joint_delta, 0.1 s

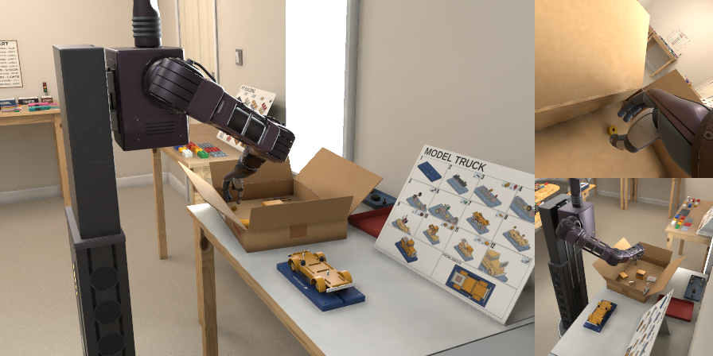R joints 58 -9 -97 67 87 -48 -45, 335 243 42, 0 0 -100, -40 91 0, 29, tips 13 19 104, 20 60 105, 5 60 105, -9 34 55, -18 33 50. Torso joints 741. Base. Camera -217 -1262 575, 39 88 -28, 91 -41 -1

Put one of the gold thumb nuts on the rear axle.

R480498519486483488484501t500500500i500500500m500501500r500500499l500500500 B500500500
